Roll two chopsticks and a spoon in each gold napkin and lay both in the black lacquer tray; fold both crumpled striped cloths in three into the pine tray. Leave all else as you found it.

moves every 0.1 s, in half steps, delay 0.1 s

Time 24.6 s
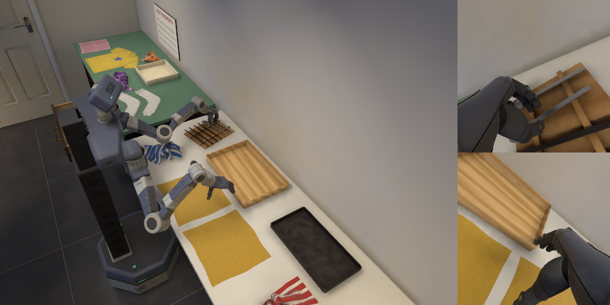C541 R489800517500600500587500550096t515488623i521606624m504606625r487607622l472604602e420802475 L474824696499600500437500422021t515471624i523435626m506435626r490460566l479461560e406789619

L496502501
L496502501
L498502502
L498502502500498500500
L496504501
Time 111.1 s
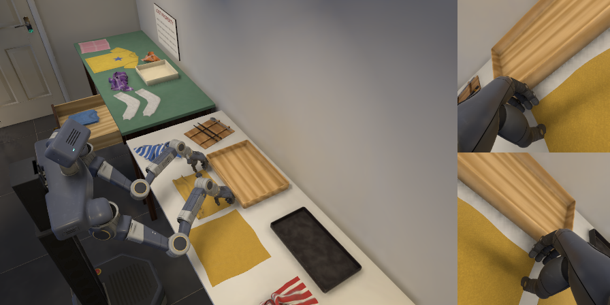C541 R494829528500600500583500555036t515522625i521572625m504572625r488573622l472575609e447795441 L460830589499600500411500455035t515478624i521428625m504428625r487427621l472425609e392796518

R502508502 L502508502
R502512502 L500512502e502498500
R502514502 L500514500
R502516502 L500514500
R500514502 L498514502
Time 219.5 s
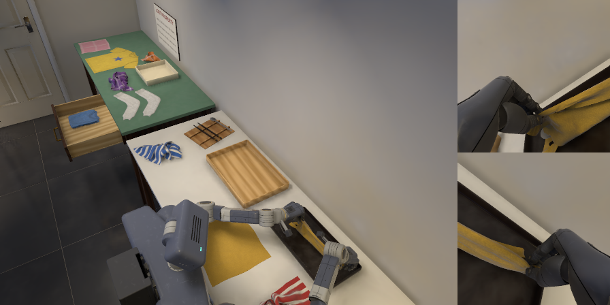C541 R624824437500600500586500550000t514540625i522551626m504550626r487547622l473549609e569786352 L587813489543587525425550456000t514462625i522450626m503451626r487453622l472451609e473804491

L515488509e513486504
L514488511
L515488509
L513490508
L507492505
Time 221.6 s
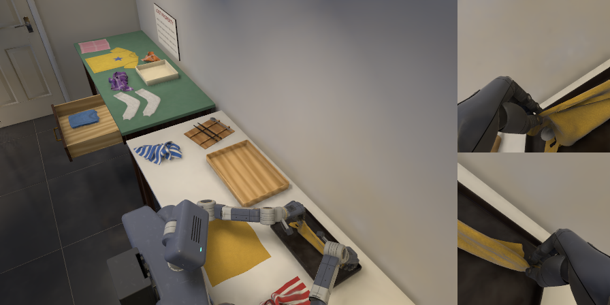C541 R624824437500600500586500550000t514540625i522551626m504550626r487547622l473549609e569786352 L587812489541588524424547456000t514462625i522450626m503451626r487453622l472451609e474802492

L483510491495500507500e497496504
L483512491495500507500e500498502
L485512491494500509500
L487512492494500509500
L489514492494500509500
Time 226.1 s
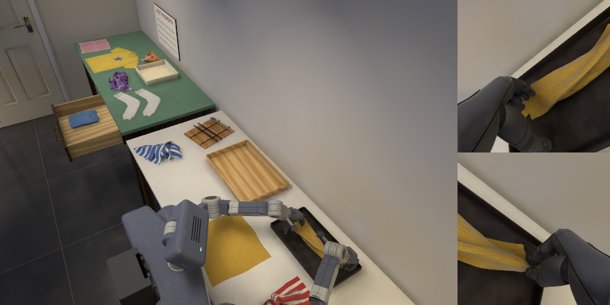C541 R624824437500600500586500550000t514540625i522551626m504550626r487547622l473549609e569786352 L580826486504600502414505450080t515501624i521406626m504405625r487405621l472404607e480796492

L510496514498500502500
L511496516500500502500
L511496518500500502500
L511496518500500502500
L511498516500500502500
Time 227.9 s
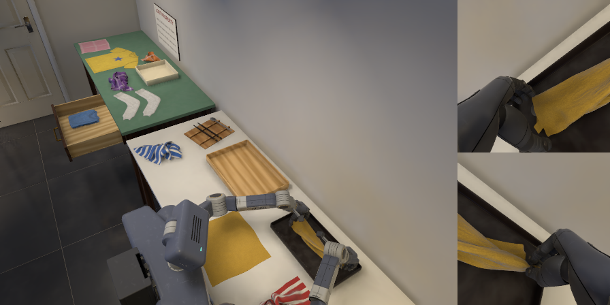C541 R624824437500600500586500550000t514540625i522551626m504550626r487547622l473549609e569786352 L586826496500600500414500450077t515499624i521407626m504407625r487406621l472405607e487791491

L511504508t500501500i500501500m500501500
L512504510
L511504508i500499500
L509506508
L505506505e507494497
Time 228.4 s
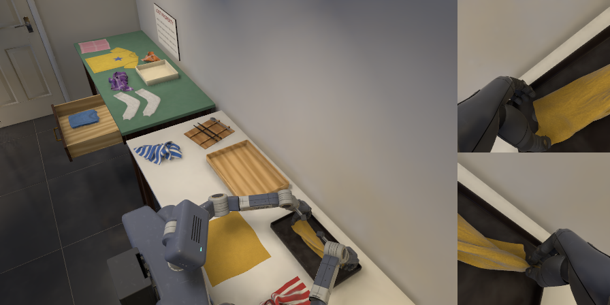C541 R624824437500600500586500550000t514540625i522551626m504550626r487547622l473549609e569786352 L590827498500600500414500450075t515498624i521409626m504408625r487407621l472406608e489790490

L502508502e504496499
L500510500e502500498
L498512500
L498512500
L498514500
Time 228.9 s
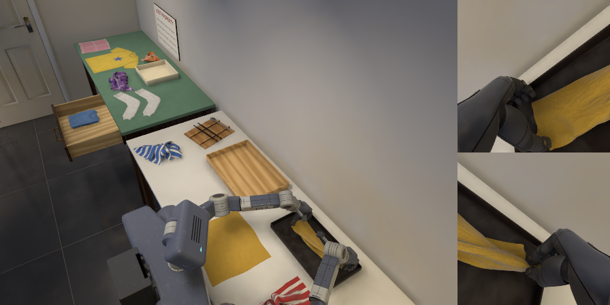C541 R624824437500600500586500550000t514540625i522551626m504550626r487547622l473549609e569786352 L591830499500600500414500450075t515498624i521408626m504408625r487407621l472406608e490790490

L498512498
L498508498
L498504498
L498502500
hold
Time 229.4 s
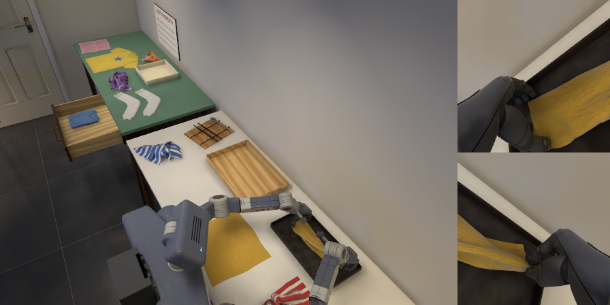C541 R624824437500600500586500550000t514540625i522551626m504550626r487547622l473549609e569786352 L591833499500600500414500450075t515498624i521408626m504408625r487407621l472406608e489791489

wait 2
Lt500495500i500504500m500505500r500505500l500504501
hold
Lt500495500i500504500m500505500r500505500l500504501
Lt500496500i500504500m500505500r500505500l500507501
Lt500496500i500504500m500505500r500505500
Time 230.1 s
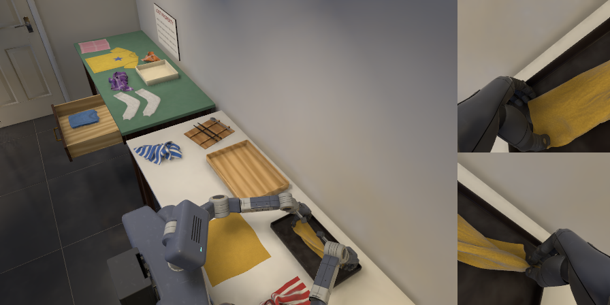C541 R624824437500600500586500550000t514540625i522551626m504550626r487547622l473549609e569786352 L591833499500600500414500450066t515494624i521412626m504413625r487412621l472411609e489791489

Lt500496500i500504500m500505500r500505500l500505500
Lt500496500i500504500m500505500r500505500l500504500
Lt500496500i500504500m500505500r500505500l500504500
Lt500496500i500505500m500505500r500505500l500504500
Lt500496500i500505500m500505500r500505500l500504500
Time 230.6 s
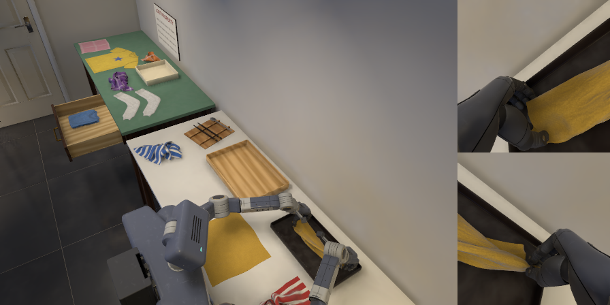C541 R624824437500600500586500550000t514540625i522551626m504550626r487547622l473549609e569786352 L591833499500600500414500450054t515488624i521418626m504421625r487420621l472420609e489791489

Lt500496500i500505500m500505500r500505500l500504500
Lt500496500i500505500m500505500r500505500l500504500
Lt500496500i500506500m500505500r500505500l500504500
Lt500495500i500506500m500505500r500505500l500504500
Lt500495500i500506500m500505500r500505500l500505500
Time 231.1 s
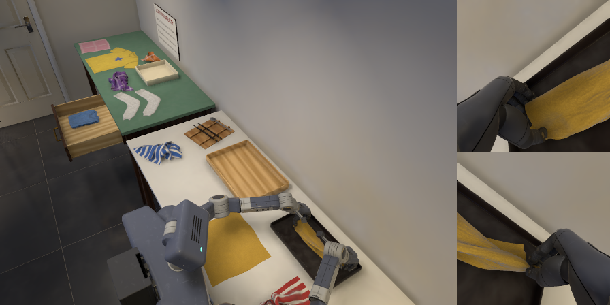C541 R624824437500600500586500550000t514540625i522551626m504550626r487547622l473549609e569786352 L591833499500600500414500450041t515483624i521427626m504428625r488428622l472426609e489791489

Lt500495500i500506500m500505500r500505500l500505500
Lt500494500i500506500m500505500r500505500l500505500
Lt500494500i500507500m500506500r500505500l500506500
Lt500498499i500508499m500506499r500505500l500506500
Li500508499m500506499r500505500l500506500
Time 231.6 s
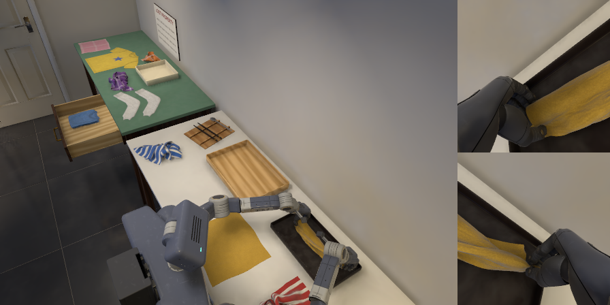C541 R624824437500600500586500550000t514540625i522551626m504550626r487547622l473549609e569786352 L591833499500600500414500450029t515479625i521434626m504434626r488435622l472434610e489791489

Li500507500m500506500r500505500l500506500
Li500506500m500505500r500505500l501506500
Li500506499m500505500r500505500l501506500
Li500508499m500506499r500505500l500506500
Lm500505500r500505500l500506500
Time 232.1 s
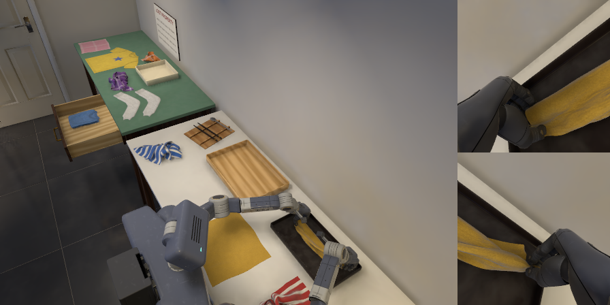C541 R624824437500600500586500550000t514540625i522551626m504550626r487547622l473549609e569786352 L591833499500600500414500450021t515479624i521443626m504443625r487443622l473444610e489791489

Li500506499m500505500r500505500l500506500
Li500506498m500505500r500505500
Lm500505500r500505500
Lt500493500i499501500m500501500
Lt501487499i499504499m500501499
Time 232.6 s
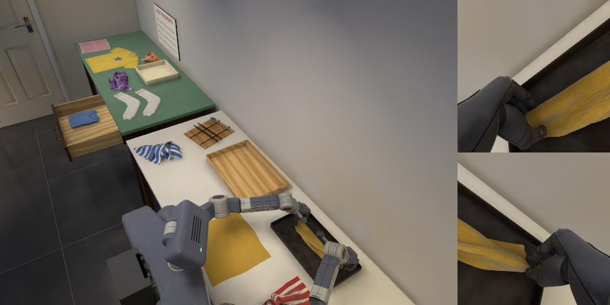C541 R624824437500600500586500550000t514540625i522551626m504550626r487547622l473549609e569786352 L591833499500600500414500450015t515480624i522450625m504451625r487451622l472451610e489791489

Lt501481497i499507497m501502498
Lt501481496i499510496m501505498
Li499511496
Lt500488497i499508497m500504499
Lt501486497i498510497m500505499
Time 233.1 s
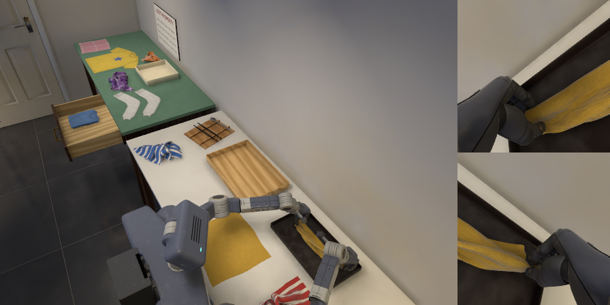C541 R624824437500600500586500550000t514540625i522551626m504550626r487547622l473549609e569786352 L591833499500600500414500450008t516474624i522450626m504452625r487453622l472451610e489791489

Lt501483496i498510496m500505498
Lt501480495i498510496
hold
hold
hold
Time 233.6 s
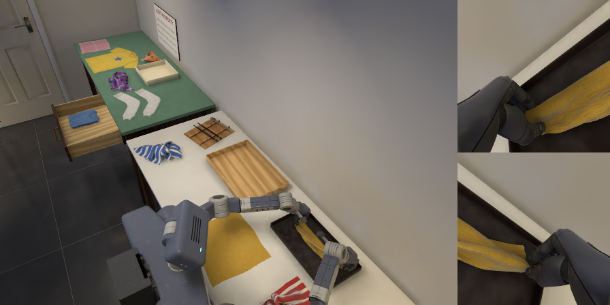C541 R624824437500600500586500550000t514540625i522551626m504550626r487547622l473549609e569786352 L591833499500600500414500450007t515474625i521451625m504453625r487453622l472451610e489791489

hold
hold
hold
hold
hold
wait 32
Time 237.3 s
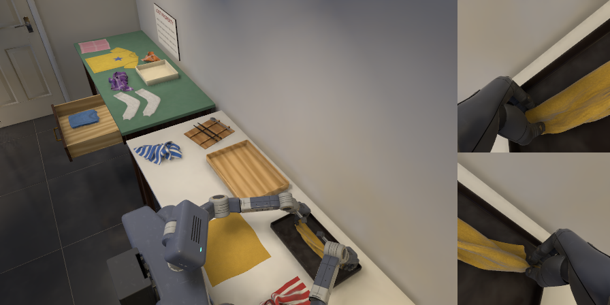C541 R624824437500600500586500550000t514540625i522551626m504550626r487547622l473549609e569786352 L591833499500600500414500450007t515474625i521451625m504453625r487453622l472451610e489791489

hold
hold
hold
hold
hold
hold
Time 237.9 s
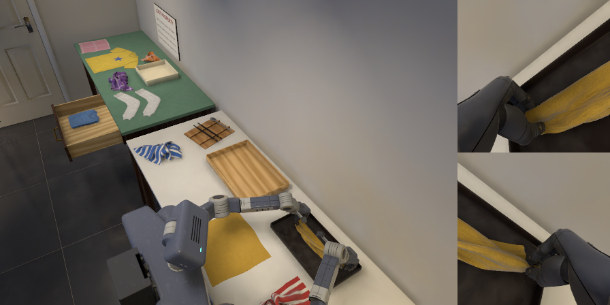C541 R624824437500600500586500550000t514540625i522551626m504550626r487547622l473549609e569786352 L591833499500600500414500450007t515474625i521451625m504453625r487453622l472451610e489791489

hold
hold
hold
hold
hold
hold
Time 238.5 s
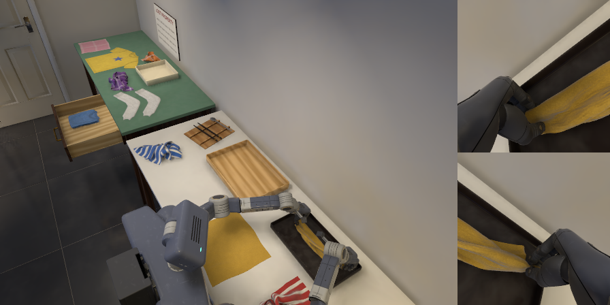C541 R624824437500600500586500550000t514540625i522551626m504550626r487547622l473549609e569786352 L591833499500600500414500450007t515474625i521451625m504453625r487453622l472451610e489791489

hold
hold
hold
hold
hold
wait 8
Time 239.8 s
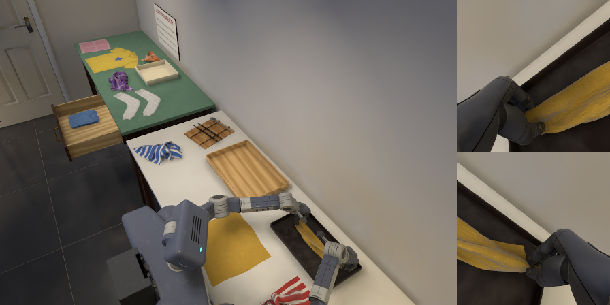C541 R624824437500600500586500550000t514540625i522551626m504550626r487547622l473549609e569786352 L591833499500600500414500450006t515474625i521452625m504454625r487453622l472451610e489791489

hold
hold
hold
hold
hold
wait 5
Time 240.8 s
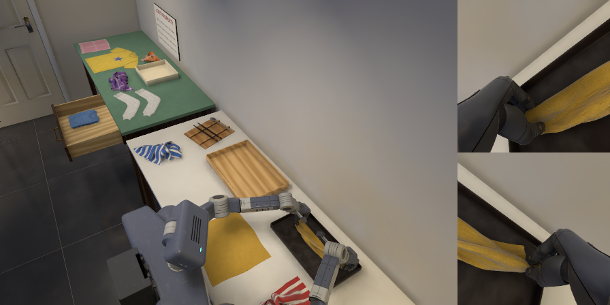C541 R624824437500600500586500550000t514540625i522551626m504550626r487547622l473549609e569786352 L591833499500600500414500450006t515474625i521452625m504454625r487453622l472451610e489791489

hold
hold
hold
hold
hold
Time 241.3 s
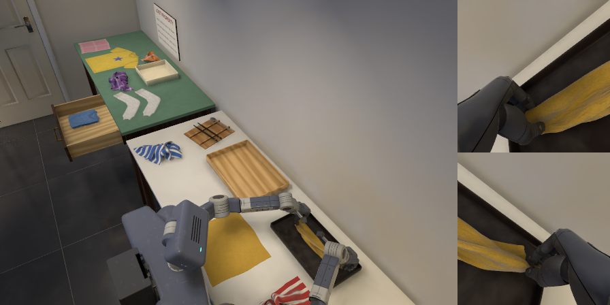C541 R624824437500600500586500550000t514540625i522551626m504550626r487547622l473549609e569786352 L591833499500600500414500450006t515474625i521452625m504454625r487453622l472451610e489791489

hold
hold
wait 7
L498500500t502477494i499512495m501505498
Lt502476493
L498498500t502475493
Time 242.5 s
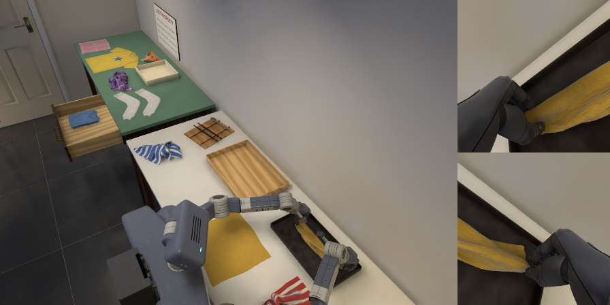C541 R624824437500600500586500550000t514540625i522551626m504550626r487547622l473549609e569786352 L591833499500600500414500450006t515474625i523452625m505454625r487453622l472451610e489791489

Lm500506497
L498496498
L498494498
L498492500
L498490500t502475492
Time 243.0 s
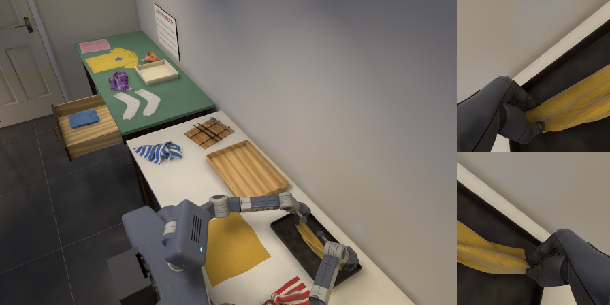C541 R624824437500600500586500550000t514540625i522551626m504550626r487547622l473549609e569786352 L591832499500600500414500449005t515473625i524452625m505453625r487453622l472451610e489791489

L498488498
L499486496
L497484495
L496482497t502478494i496509496m500505497
L496482497t502485496i496506497m500503498
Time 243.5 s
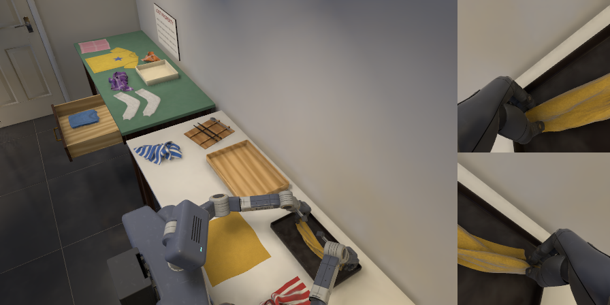C541 R624824437500600500586500550000t514540625i522551626m504550626r487547622l473549609e569786352 L591829498500600500414500450004t514472625i524453625m505453626r487453622l472451610e490790489

L498484498t502487497i497505498
L499486496
L499488496t503484496i499506497
L496490497t503483496i499508497m500504498
L496492497t503481495i499509496m500505498
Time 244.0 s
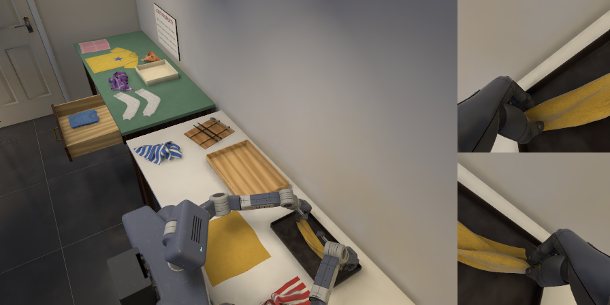C541 R624824437500600500586500550000t514540625i522551626m504550626r487547622l473549609e569786352 L591825498500600500414500450004t514471625i521452625m504453625r487453622l472451610e490789490

Lt503480494i498511495m500505497
Lt503479493i497512495m501506497
L498498500t503478493
Li500512495
hold
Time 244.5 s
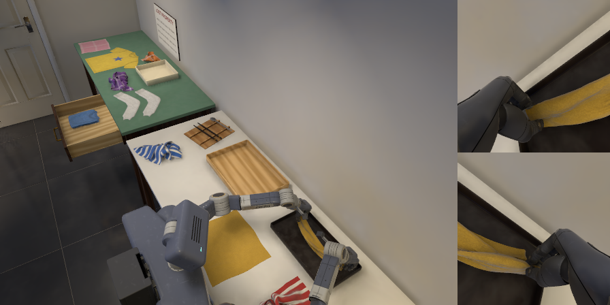C541 R624824437500600500586500550000t514540625i522551626m504550626r487547622l473549609e569786352 L591825498500600500414500450001t515468624i518452625m505454625r487453622l472451610e490788490

hold
hold
hold
hold
hold
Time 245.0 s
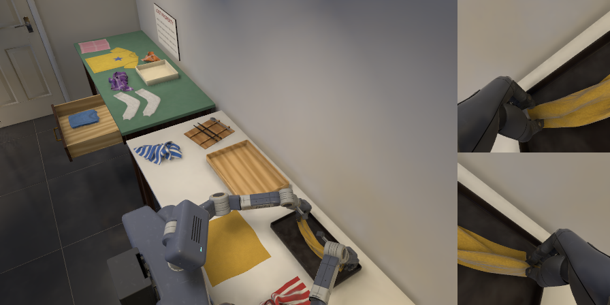C541 R624824437500600500586500550000t514540625i522551626m504550626r487547622l473549609e569786352 L591825498500600500414500450000t515468624i523453625m505454625r487453622l472451610e490788490

hold
R498496500 L498496500
R498492500 L498492500
R500488500 L498488500
R500484500 L500484498
R500480500 L500480498
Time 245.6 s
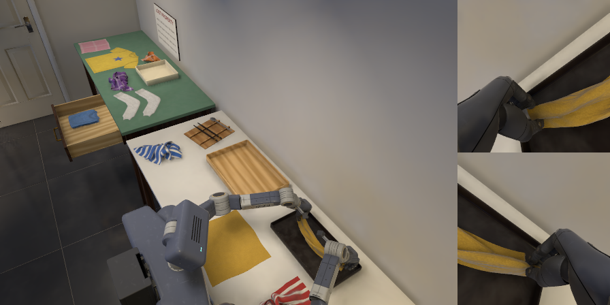C541 R624823438500600500586500550000t514540625i522551626m504550626r487547622l473549609e569785353 L591823498500600500414500450000t515468624i523453625m505454625r487453622l472451610e490788490

R502476502 L500478500
R502474502 L500474500
R502472502 L500472500
R504472501 L500472500
R504470501 L500472500
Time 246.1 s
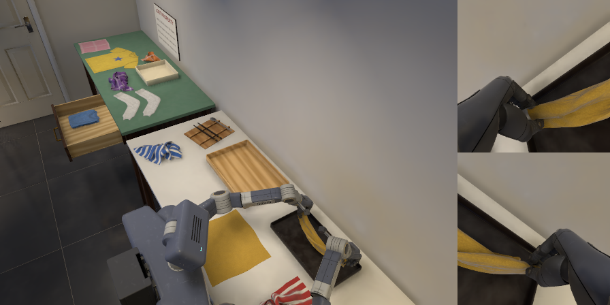C541 R625817439500600500586500550000t514540625i522551626m504550626r487547622l473549609e570782354 L591817498500600500414500450000t515468624i523453625m505454625r487453622l472451610e492785490

R502470502e505476509 L500472502e506480501
R501472504 L500472502e506480501
R502472502 L500474502e506484499
R500476502 L500476500e509486497
R502478500 L500480498e507488497
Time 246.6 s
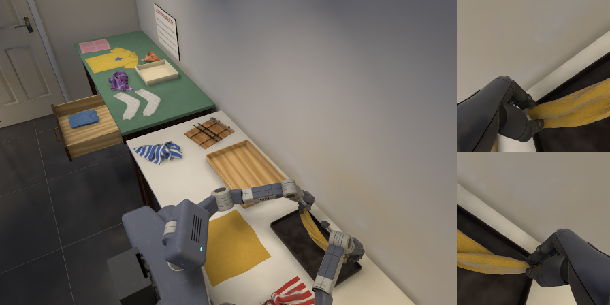C541 R626809439500600500586500550000t514540625i522551626m504550626r487547622l473549609e571777356 L592811499500600500414500450000t515468624i523453625m505454625r487453622l472451610e493781491

R502482500 L500484498
R500486500 L498488500
R498490500 L498490500
hold
hold
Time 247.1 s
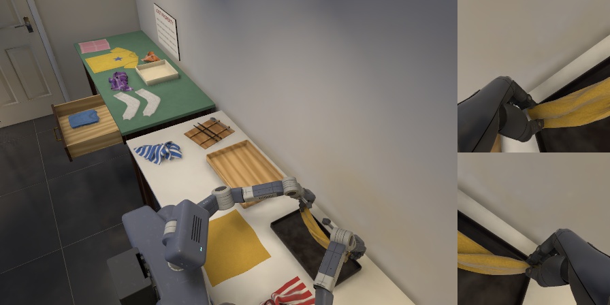C541 R627806440500600500586500550000t514540625i522551626m504550626r487547622l473549609e571775357 L592807499500600500414500449000t515468624i523453625m505454625r487453622l472451610e494778491

hold
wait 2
R495498495 L492498497
R487498492 L487498492
R480496486 L480496488
R470496483 L470494483
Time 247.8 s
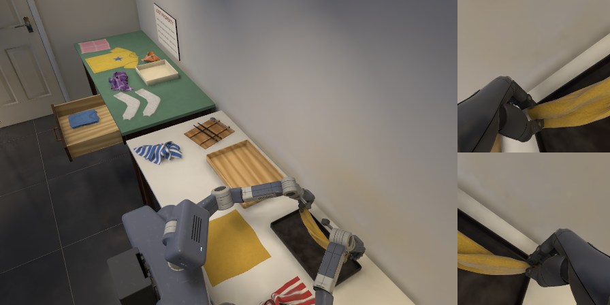C541 R625806439500600500586500550000t514540625i522551626m504550626r487547622l473549609e571775356 L591807498500600500414500450000t515468624i523453625m505454625r487453622l472451610e493779491

R463496477 L461494479
R456494474 L456494474
R450492471 L450494471
R445494468e500512464 L445492468e469514515
R441494464e499510461 L439492465e467512517
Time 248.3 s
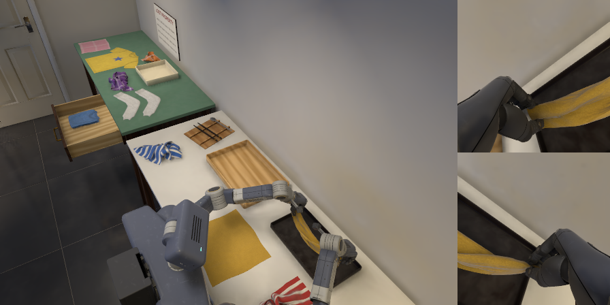C541 R614805433500600500586500550000t514540625i522551626m504550626r487547622l473549609e571779348 L580806492500600501414501449000t515468624i523453625m505454625r487453622l472451610e486783495

R437492463e498512463 L437492463e465514514
R433492462 L436494461e468518511
R432494460 L434494460e470516509
R434494460 L434492460e472514507
R434492460 L434492460e475514506
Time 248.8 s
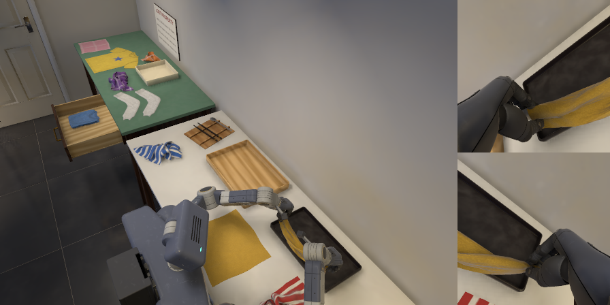C541 R597803422500600501587499550000t514540625i522551626m504550626r487547622l473549609e570783337 L563805482500600501414501449000t515468624i523453625m505454625r487453622l472451610e476788498

R433492462 L433492462e475512506
R435492463 L435492463e477512504
R439494465 L439492465e481510503
R445494466 L443492468e483506503
R448494471 L449494469e482492511
